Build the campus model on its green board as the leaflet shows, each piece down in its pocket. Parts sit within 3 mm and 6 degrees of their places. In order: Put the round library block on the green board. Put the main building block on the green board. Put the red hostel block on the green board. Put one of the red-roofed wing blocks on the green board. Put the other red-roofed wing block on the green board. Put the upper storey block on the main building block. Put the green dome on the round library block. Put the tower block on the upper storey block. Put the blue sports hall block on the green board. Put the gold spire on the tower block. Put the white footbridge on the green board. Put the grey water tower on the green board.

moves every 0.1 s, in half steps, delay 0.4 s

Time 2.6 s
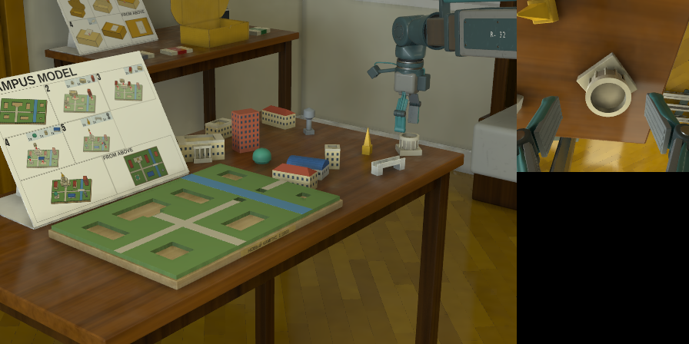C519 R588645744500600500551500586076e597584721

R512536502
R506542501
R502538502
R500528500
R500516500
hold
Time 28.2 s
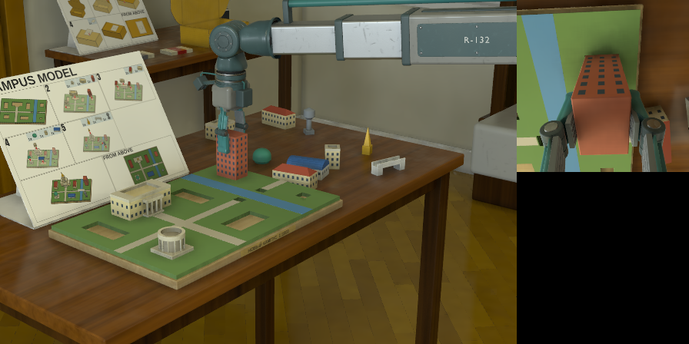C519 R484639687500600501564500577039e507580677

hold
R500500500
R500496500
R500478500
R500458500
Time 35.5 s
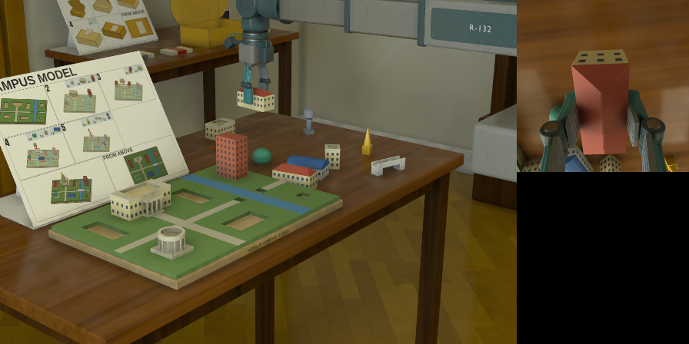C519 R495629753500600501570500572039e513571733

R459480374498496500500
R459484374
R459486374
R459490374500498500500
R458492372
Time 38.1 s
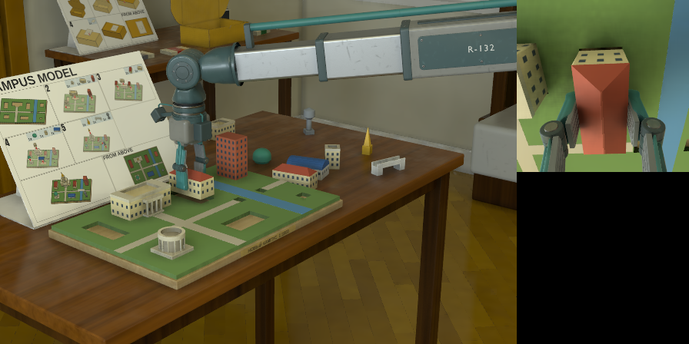C519 R464647656500600500564500576039e488587651

R500516500
R500512500500500500515
hold
hold
hold
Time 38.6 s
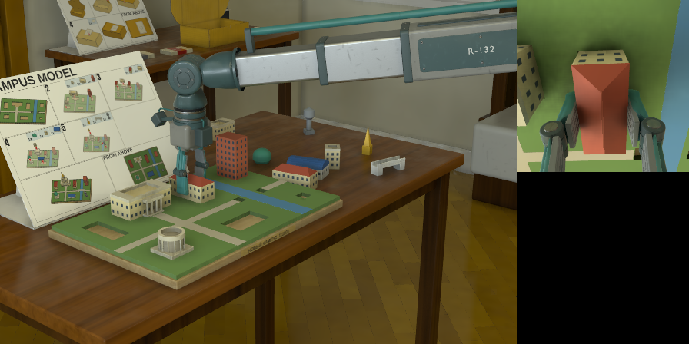C519 R464651656499600501564500577039e489590650

hold
hold
R500496500
R500480500
R500456500
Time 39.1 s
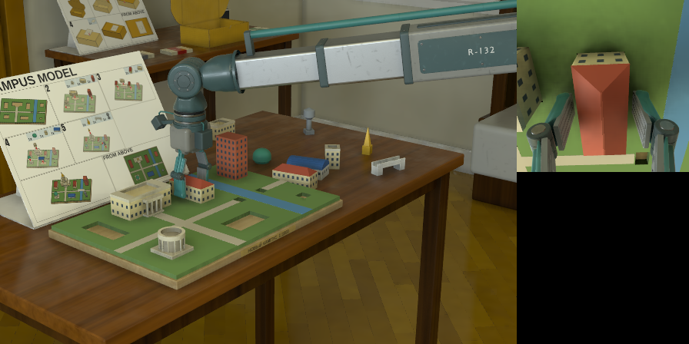C519 R464651656499600501564500577054e489591651

R502424500
R506402503500500500514
R522400511500498500500
R541412523500496500500
R572436537500492500500
R596460549500490500500
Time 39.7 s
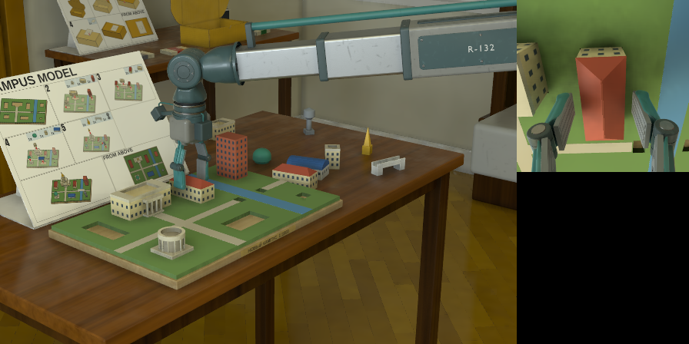C519 R464643656499600501564500577054e489581651

R613488557500488498500
R619506560500488498500
R620522562500488498500
R620530562500490500500
R620536562500490500500
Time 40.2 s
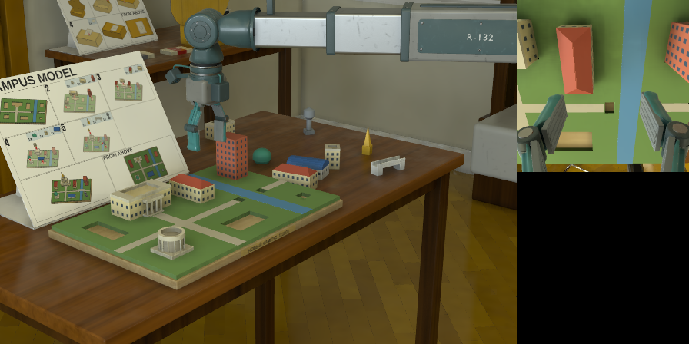C519 R477628663499600501560500580068e504570657

R617540559500488498500
R604544552500490498500
R589550544500492498500
R561550530500494500500
R535546517502496500500
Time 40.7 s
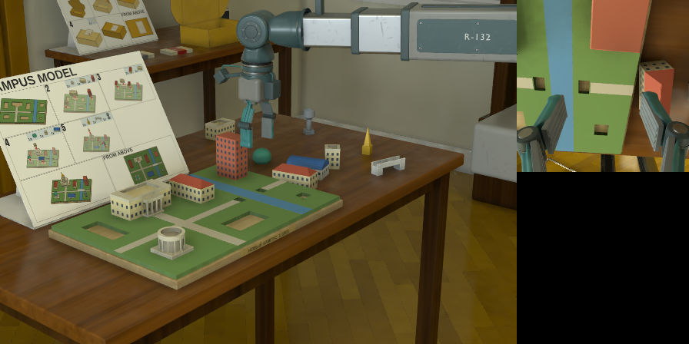C519 R503633676499600500553501585068e528575668

R515530508
R505516503
hold
hold
hold
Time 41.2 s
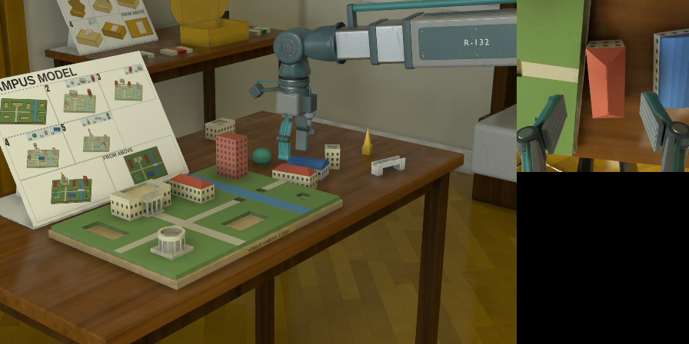C519 R517643684499600500548501587068e540583673

R500520500
R500538500
R500548500
R500542500
R500526500
hold
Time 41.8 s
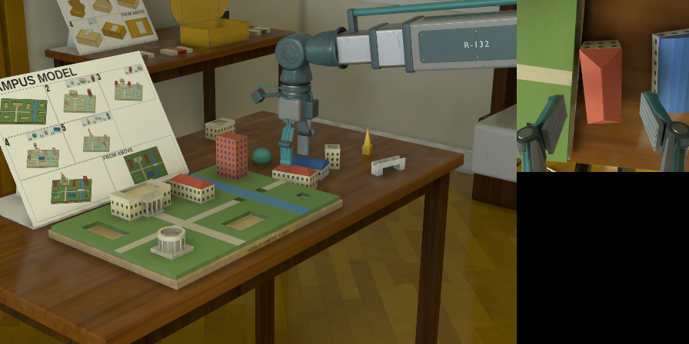C519 R518646684500600500548500587068e540586673

hold
R500500500500500500461
hold
hold
hold
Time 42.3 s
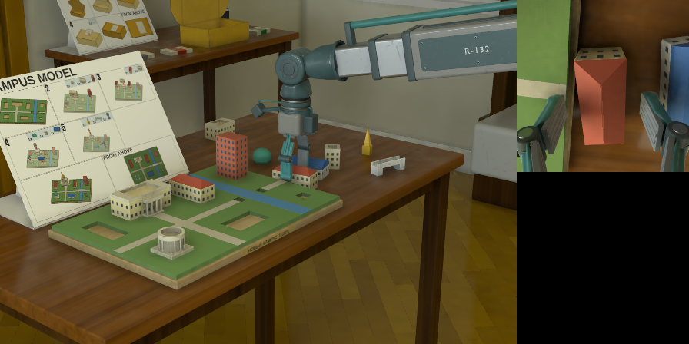C519 R518652684500600500548500587068e540591673

hold
hold
hold
hold
R500498500
R500486500
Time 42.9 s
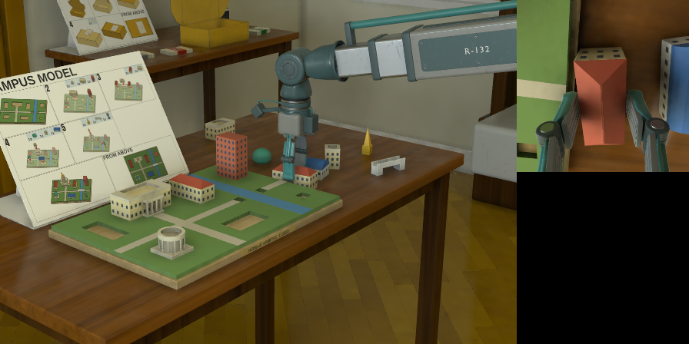C519 R518652684500600500548500587040e540591673

R500470500
R500446498
R493430495
R475428481500502500500
R453438464
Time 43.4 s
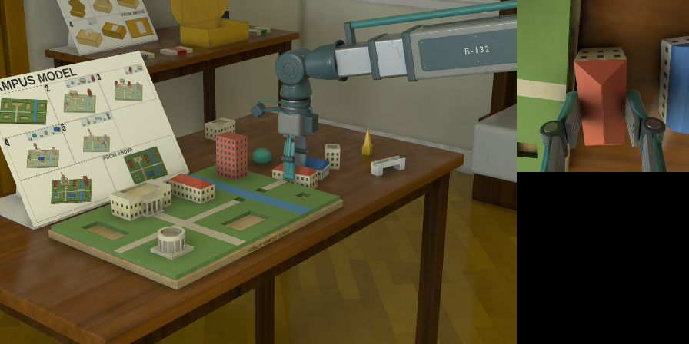C519 R518651684500600500548500587039e540589673

R428454443500504500500
R409466428500506500500
R398476419498506500500
R392482416498506500500
R392484416498506500500
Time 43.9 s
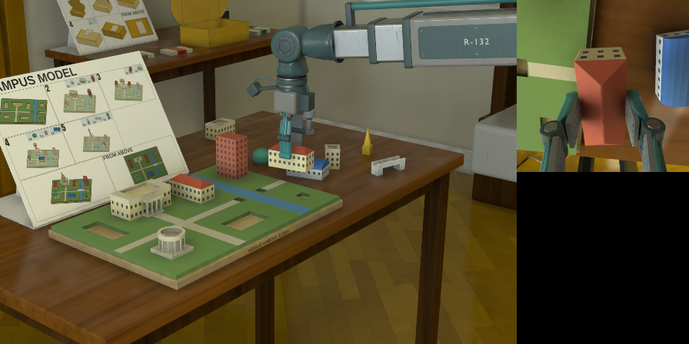C519 R513638680500600501549500587039e534578668

R392486416500506500500
R392486416500506500500
R391484414500508500500
R391484414498508500500
R394486416498506502500
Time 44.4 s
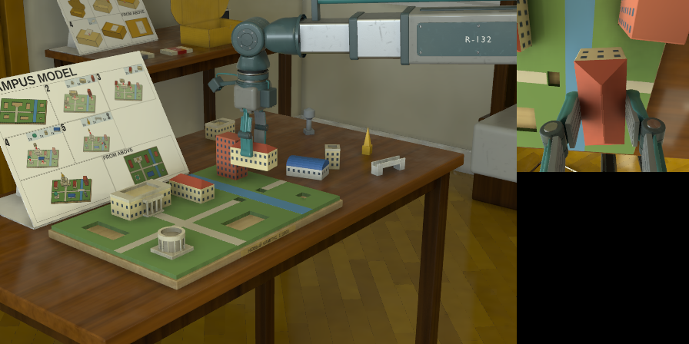C519 R491633663500600500553500585039e512574654

R394488416498506502500
R391490414500506502500
R391494414500506500500
R391498414500506500500
R392506416498506500500
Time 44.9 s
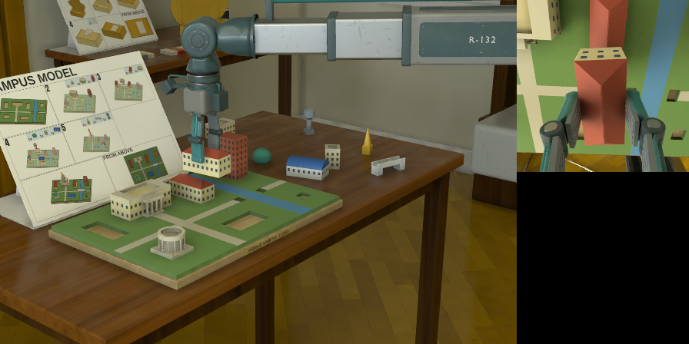C519 R468630644500600500557500582039e490572639

R394512416498506500500
R398526419500506500500
R405540426500506502500
R425556442
R448566461498504502500
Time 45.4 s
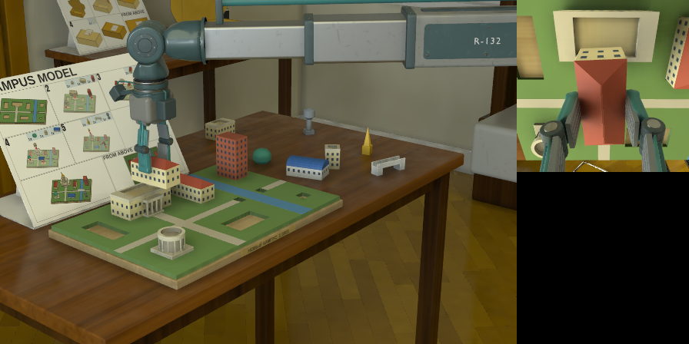C519 R445629626500600500561500579039e467572623

R473560478
R488548489
R497526496500500500500
hold
hold
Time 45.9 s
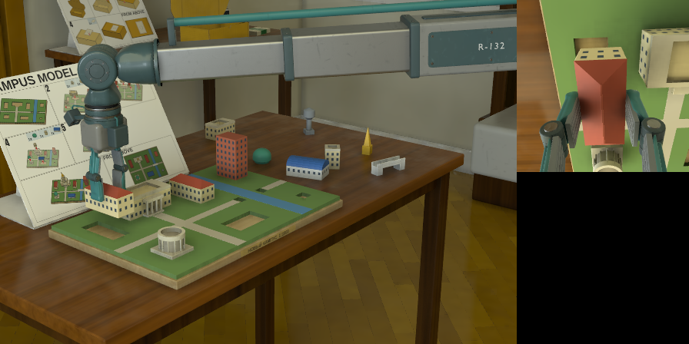C519 R428640612500600500564500577039e452582613

hold
R500506500
R500512500
R500518500
R500518500
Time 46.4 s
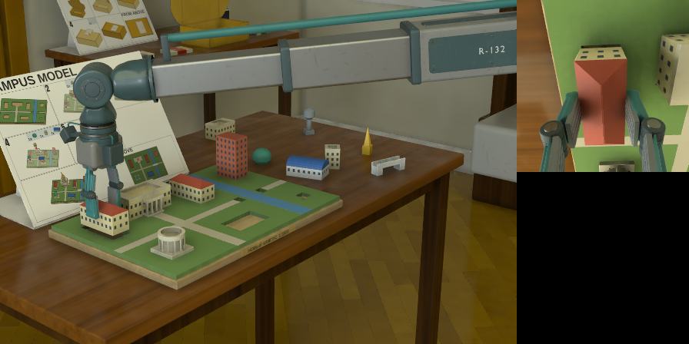C519 R427645612500600500564500577039e452585613

R500516502
R500512502502500500515
hold
hold
hold
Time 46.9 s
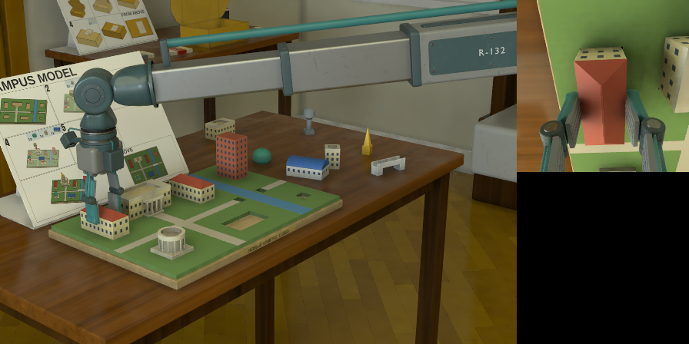C519 R427648612500600500564500577039e452588613

hold
hold
R500496500
R500480500
R500458500
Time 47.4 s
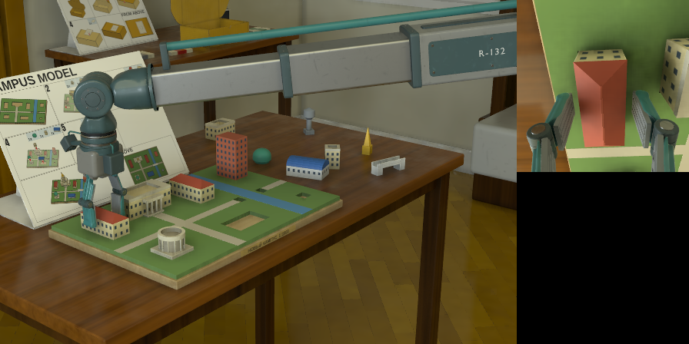C519 R427649612500600501564499577054e452589612

R501436504500498500500
R504422516500496500516
R512420541500488500500
R521426568500480500500
R529442595500474500500
R534456612500470500500
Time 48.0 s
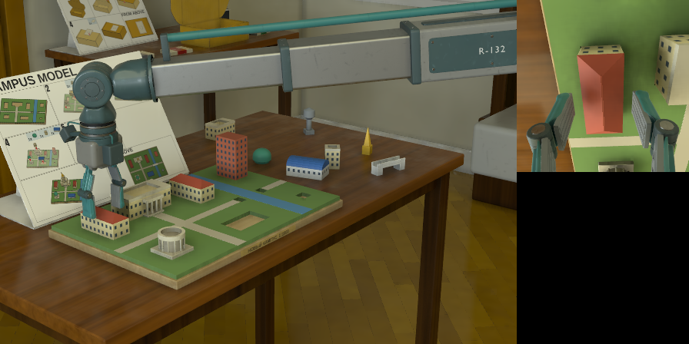C519 R427641612500600501564499577054e452581613

R535470622500466500500
R536478626500464500500
R536486628500464500500
R538492628500464500500
R538494628500466500500
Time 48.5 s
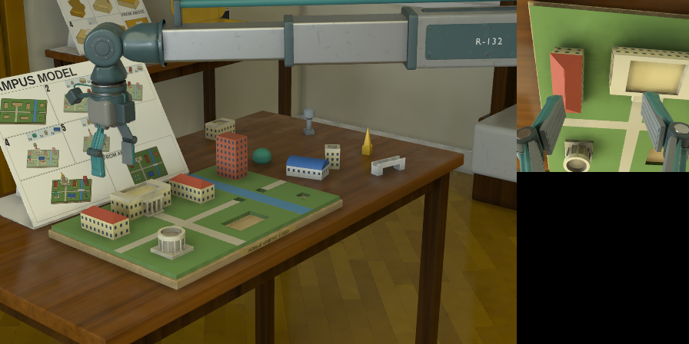C519 R432628630500600501550500586070e458570630

R538496628500466500500
R538496630502464500500
R538496630502464500500
R538496630502464500500
R538496628500464498500
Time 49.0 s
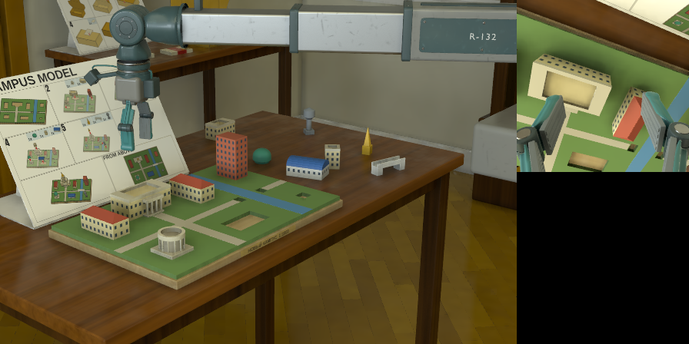C519 R440625657499600500526500597070e465568655

R538496628500464498500
R536496630500466500500
R536496630502466500500
R538496630502466500500
R538496628502464500500
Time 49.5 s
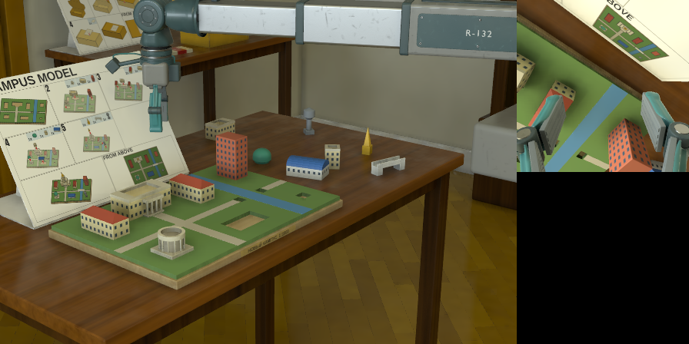C519 R447624685500600500499500600070e472567680

R538498628500464500500
R538500628500464500500
R538502630500464500500
R538504630502464500500
R536508630502464500500
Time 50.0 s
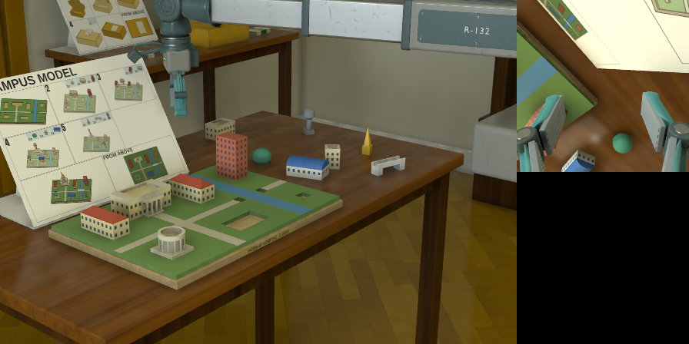C519 R455623713500600500473500596070e478566705

R536514628502466500500
R536518628500466500500
R537526626500466500500
R537534624500466500500
R536546618502466500500
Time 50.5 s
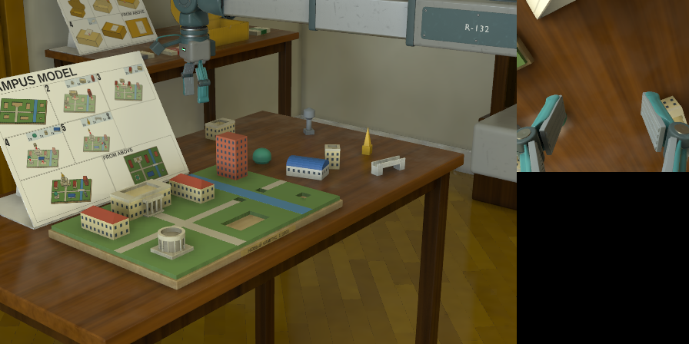C519 R463624741500600500448500585070e484567730

R531558609502470500500
R526570587502476500500
R519578566500482500500
R511570539
R505558520
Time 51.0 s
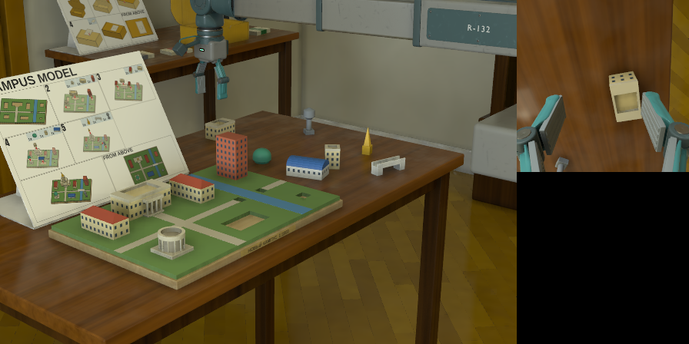C519 R470631768500600499428500569070e490575754

R501536506502498500500
hold
hold
hold
hold
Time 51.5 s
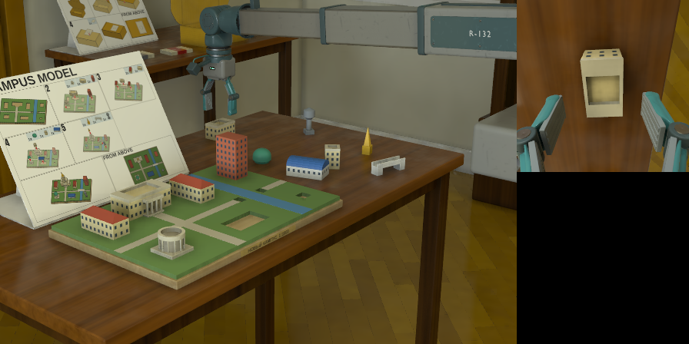C519 R473646779500600499421500562070e491587762

R500514498
R500526500
R500538500
R500540500
R500534500
R500526500
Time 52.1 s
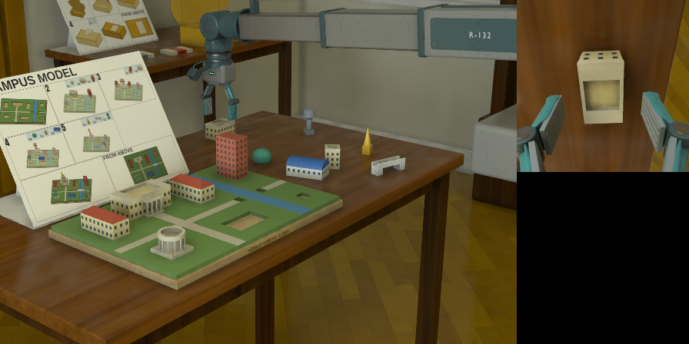C519 R473648779500600500421500561070e491589762

R500516500
hold
hold
R500500500500500500461
hold
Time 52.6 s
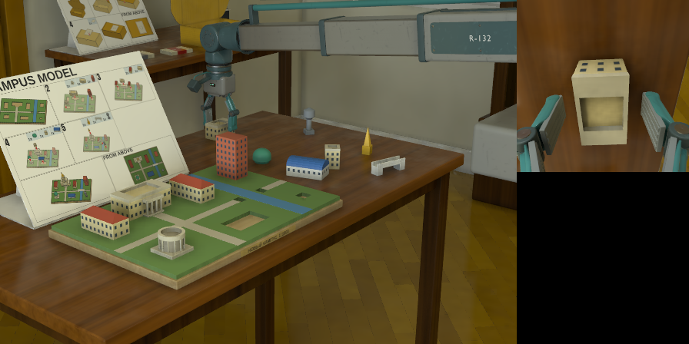C519 R473655779500600500421500561070e491595762

hold
hold
hold
hold
hold
hold
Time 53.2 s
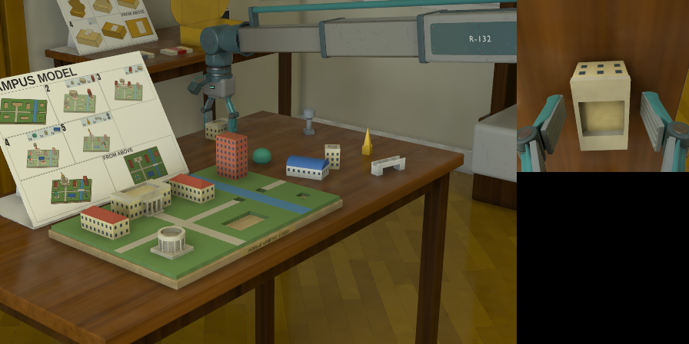C519 R473656779500600500421500561060e491595762

R500498500
R500486500
R500468498
R499438492
R495414480
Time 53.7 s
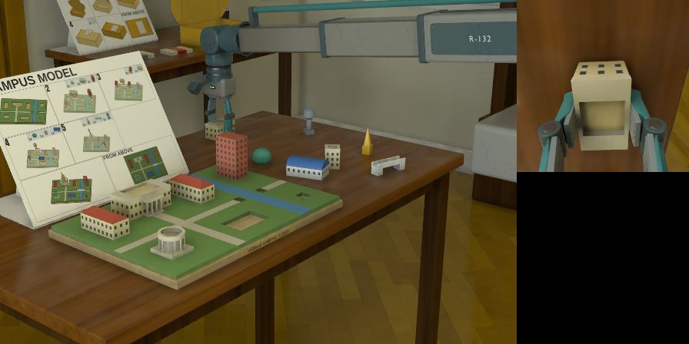C519 R473656779500600500421500561041e491595762

R490398459
R485398435
R478410410
R473426393
R469444379500502500500
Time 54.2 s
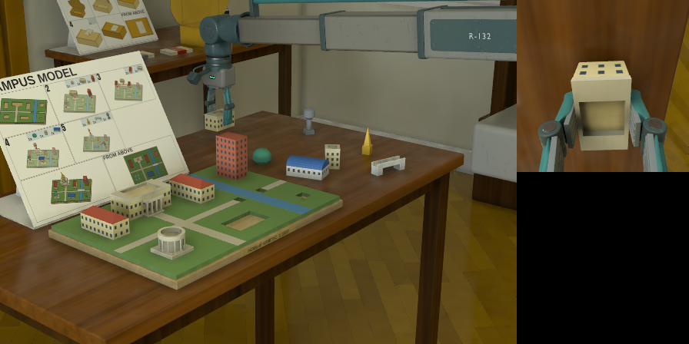C519 R473645777500600500421500561041e491583759

R470458373
R470470369
R468480367
R468488367
R468494367
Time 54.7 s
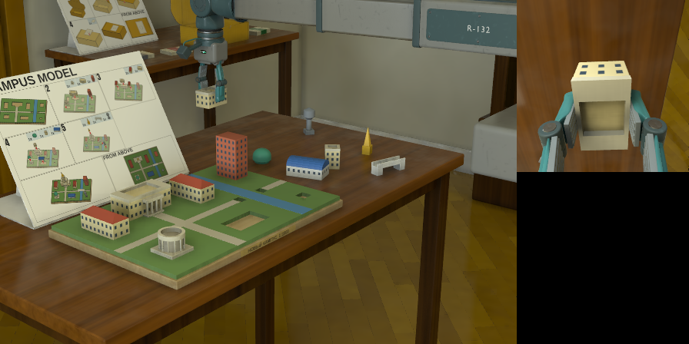C519 R468628756500600501421500562041e487570738

R468498367498502500500
R467500365
R467504365
R467506365
R467508365
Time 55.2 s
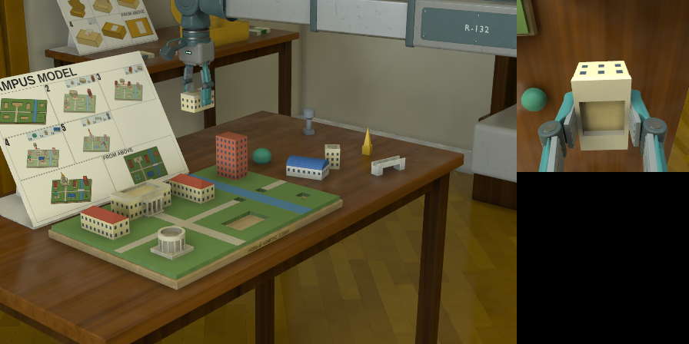C519 R461624728500600501422500562041e482567712

R467510365
R467510365
R467510365500502500500
R468508367
R468508367
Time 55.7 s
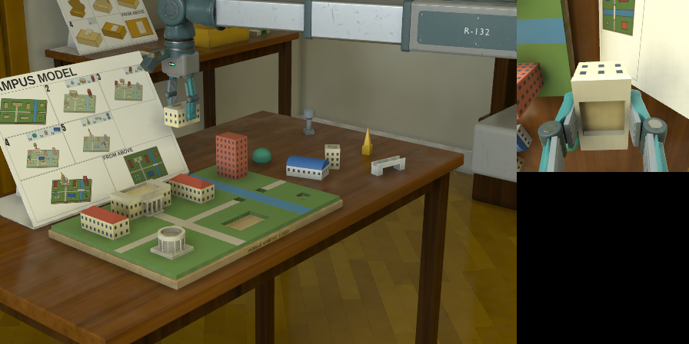C519 R455625698500600500422500563041e477568686

R468508367
R467510365
R470512367
R470518373498502500500
R475528390
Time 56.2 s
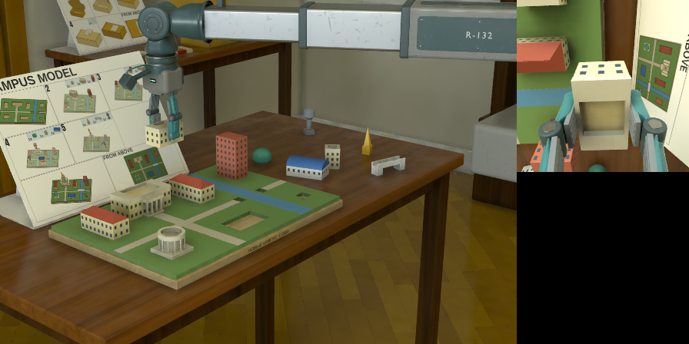C519 R448627669500600501423500564041e471570660

R478538414
R486542445
R494538475
R499524490
R500512498
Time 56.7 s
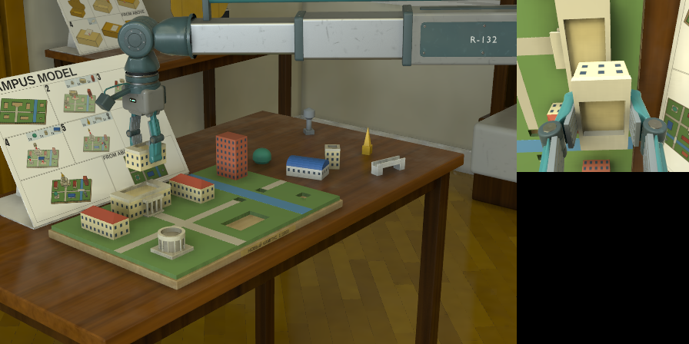C519 R442631643500600500423500564041e466574638

hold
hold
hold
R500504502
R500510502502498500500
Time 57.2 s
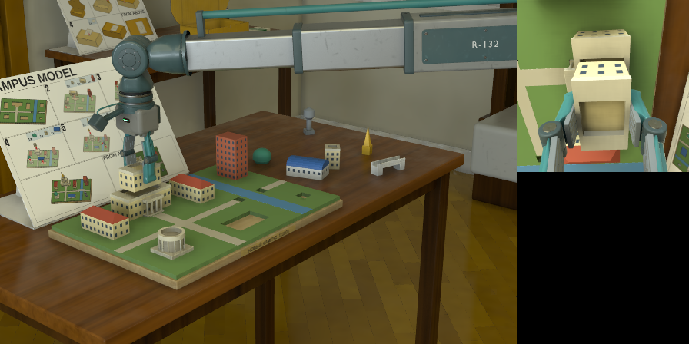C519 R441637638500600500423500564041e465579635

R500514502
R500516500
R500512500
R500510500500500500515
hold
hold
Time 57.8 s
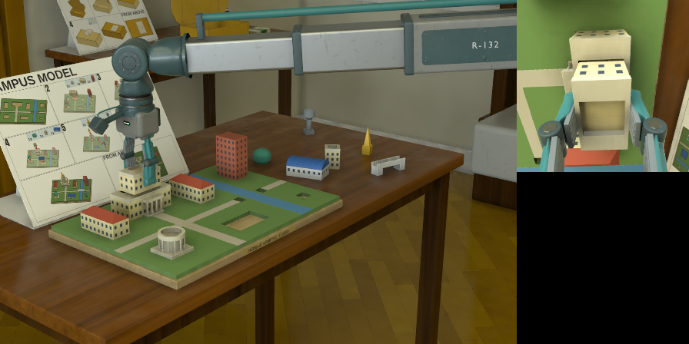C519 R441639638500600501423500564041e465581635

hold
R500496500
R500480500
R500458500
R503436504
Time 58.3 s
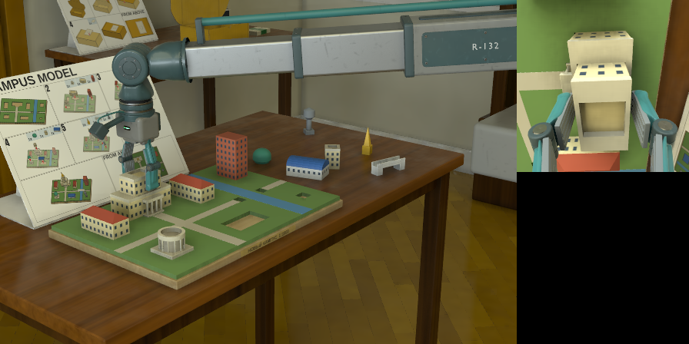C519 R441641638500600501423500564056e465582635

R508422511500500500516
R520428532
R538440555
R556462581
R568476600
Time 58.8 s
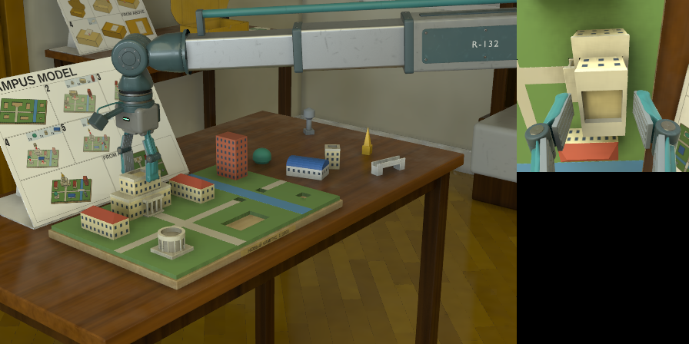C519 R441633638500600501423500564056e466574636

R575492609
R578500612
R578506612
R578508614
R576510615
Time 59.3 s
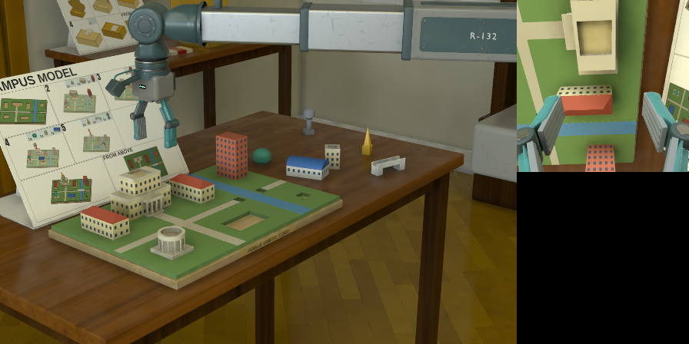C519 R451623653500600500423500564072e477566651

R576510615
R578512612
R578514612
R578518612
R576520613500502500500
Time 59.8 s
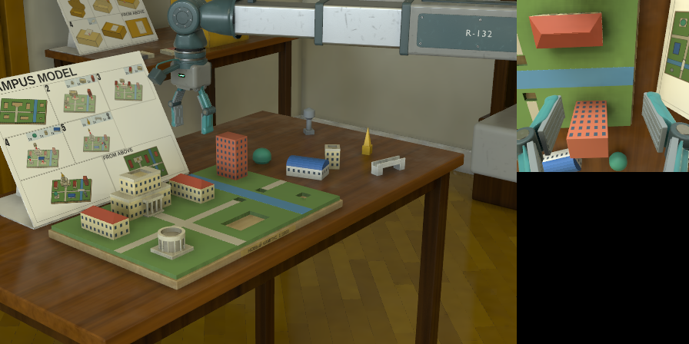C519 R467624678500600500423500564072e492568672

R576526611
R575532609
R573544605
R568556600
R558568583
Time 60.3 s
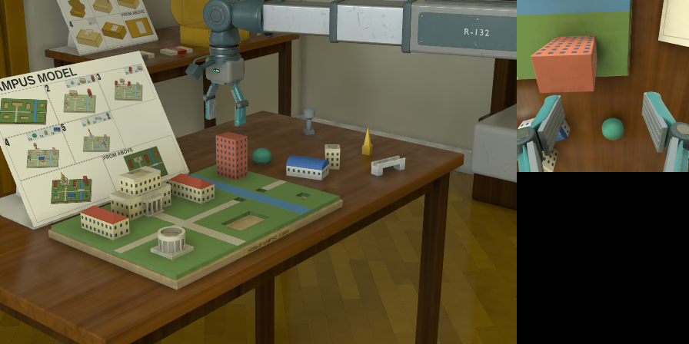C519 R483628702500600500423500564072e507571693

R543574565
R528570539
R513556520
R505536507
hold
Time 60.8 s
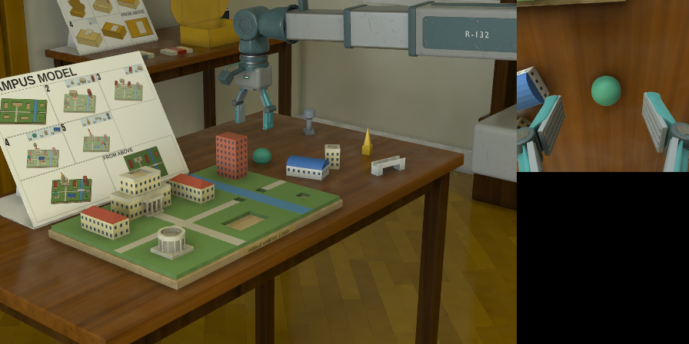C519 R498639723500600500423500564072e519582710

hold
hold
hold
R500520500
R500538500
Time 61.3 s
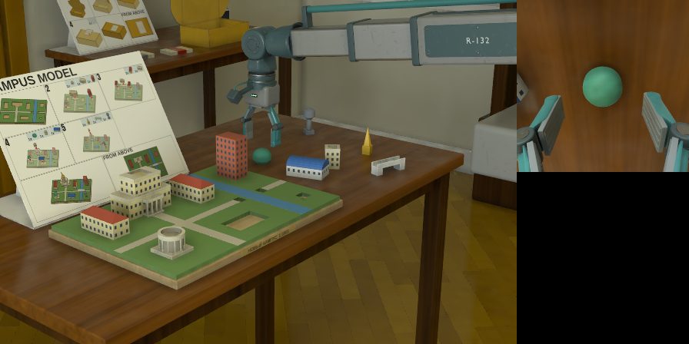C519 R500648727500600500423500564072e520588712

R500546500
R500540500
R500526500
hold
hold
R500500500500500500461
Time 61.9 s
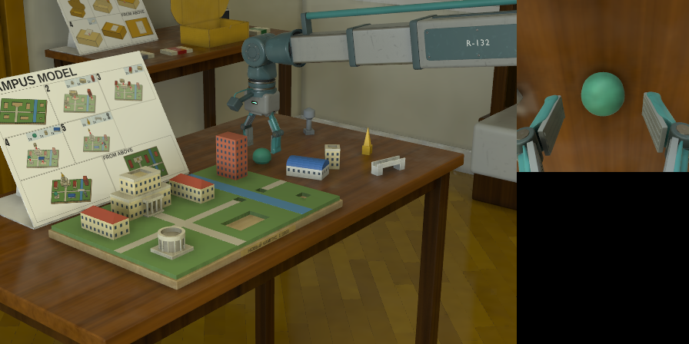C519 R500654727500600500423500564072e520594712

hold
hold
hold
hold
hold
